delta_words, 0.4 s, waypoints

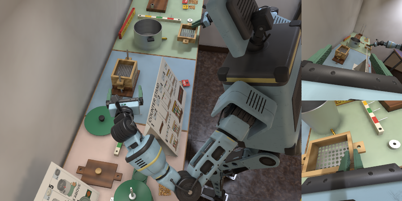R 286 1133 1571, -77 61 19, 24 0 97, 12. L -110 825 714, -5 13 99, 99 -8 6, 110. Base. Camera 1220, -1 78 63, 100 1 0

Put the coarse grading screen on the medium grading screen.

R left 83 up 66 near 100 tipnear 1 ccw 1 close 11 L right 0 B500500500
